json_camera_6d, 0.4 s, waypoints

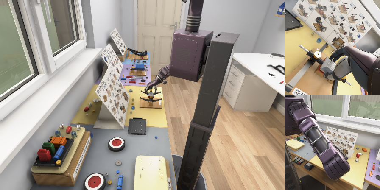R 64 -10 1308, -5 87 49, -100 -5 0, 42, tips 13 10 105, 20 65 106, 5 65 105, -8 35 48, -18 35 44. Base. Camera 734, 3 -86 -50
{"arm": {"position": [0.064, -0.010, 1.308], "rotation": [-0.027, 0.487, -0.873, -0.999, -0.053, 0.001], "gripper": 0.042, "thumb": [0.013, 0.010, 0.105], "index": [0.020, 0.065, 0.106], "middle": [0.005, 0.065, 0.105], "ring": [-0.008, 0.035, 0.048], "little": [-0.018, 0.035, 0.044]}, "base": [0.000, 0.000, 0.000]}

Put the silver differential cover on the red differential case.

{"arm": {"position": [0.064, -0.010, 1.308], "rotation": [-0.027, 0.487, -0.873, -0.999, -0.052, 0.001], "gripper": 0.049, "thumb": [0.013, 0.007, 0.105], "index": [0.021, 0.069, 0.106], "middle": [0.005, 0.070, 0.105], "ring": [-0.008, 0.035, 0.048], "little": [-0.018, 0.035, 0.043]}, "base": [0.000, 0.000, 0.000]}
